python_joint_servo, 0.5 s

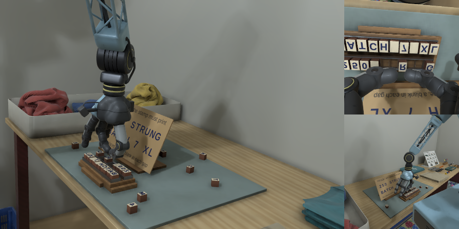R joints 43 46 49 130 -62 32 -50, 542 42 65, -1 5 -100, -25 97 5, 9, tips 0 -18 158, 30 101 173, 0 14 161, -30 101 173. Torso joints 515. Base. Camera 288 -922 443, 40 88 -25, 92 -39 8
arm.servo_j([0.743, 0.808, 0.855, 2.268, -1.087, 0.566, -0.873])
arm.gripper.move(0.009)
arm.move_thumb(0.000, -0.018, 0.158)
arm.move_index(0.030, 0.101, 0.173)
arm.move_middle(0.000, 0.014, 0.161)
arm.move_ring(-0.030, 0.101, 0.173)
torso.move(0.515)
base.move(0.000, 0.000, 0.000)

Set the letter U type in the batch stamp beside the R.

arm.servo_j([0.918, 0.730, 1.011, 2.102, -0.742, 0.790, -0.929])
arm.gripper.move(0.023)
arm.move_thumb(0.000, -0.024, 0.158)
arm.move_index(0.030, 0.123, 0.158)
arm.move_middle(0.000, 0.022, 0.160)
arm.move_ring(-0.030, 0.123, 0.158)
